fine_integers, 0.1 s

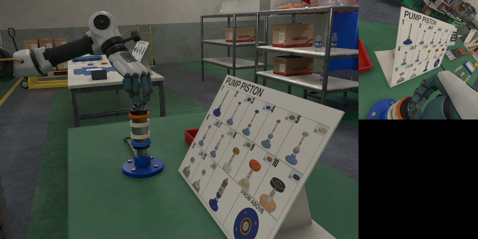R 580 -462 1002, 0 1 -100, 44 -90 -1, 10, tips 18 35 123, 23 59 123, 5 60 123, -10 40 62, -21 39 56. Base. Camera 333 -1316 1209, 38 88 -29, 91 -40 -4
57985,-46202,100184,-30540,-7039,32,1001,1771,3463,12303,2284,5878,12342,540,6049,12344,-983,4038,6225,-2066,3888,5617,0,0,0

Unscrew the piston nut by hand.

57921,-46444,100247,-27572,-14996,21,0,1754,6030,11204,2166,4896,12056,546,4889,11887,-983,4037,5924,-2013,3981,5424,15,-11,0
